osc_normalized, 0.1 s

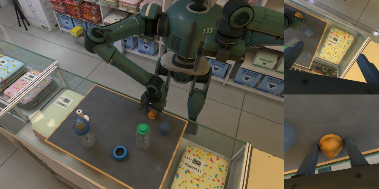R 379 -104 30, -1 0 -100, -27 -96 0, 54. L 373 96 363, 1 -1 -100, 0 100 -1, 110. Base. Camera 898 -12 817, -61 -17 -77, -27 96 0

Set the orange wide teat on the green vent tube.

[0.000, 0.000, 0.000, 0.000, 0.000, 0.000, 0.01, 0.000, 0.000, 0.000, 0.000, 0.000, 0.000, -1.00, 0.000, 0.000, 0.000]
